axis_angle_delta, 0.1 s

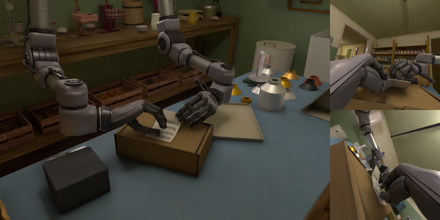R 486 -113 93, 49 59 -64, -3 74 67, 6, tips 14 38 123, 22 59 125, 5 59 125, -12 60 121, -31 61 109. L 485 -31 107, -12 -90 -42, -68 38 -63, 0, tips 15 -39 124, 21 -50 125, 5 -54 126, -12 -56 121, -28 -48 109. Base. Camera 984 -467 471, -71 54 -46, 60 80 0

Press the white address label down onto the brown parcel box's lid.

right position: -0.1 0.0 -0.3; rotation: -0.50 0.80 -0.33 0.2; gripper: 1.0; thumb: 0.1 -0.4 0.1; index: 0.0 0.0 0.1; middle: 0.0 0.0 0.0; ring: 0.0 0.0 0.0; little: 0.0 0.0 0.0
left position: 0.0 0.0 0.0; thumb: 0.1 -0.7 -0.2; index: -0.1 0.6 -0.2; middle: 0.0 0.1 0.0; ring: 0.0 0.0 0.0; little: 0.0 0.0 0.0
base: 0.0 0.0 0.0
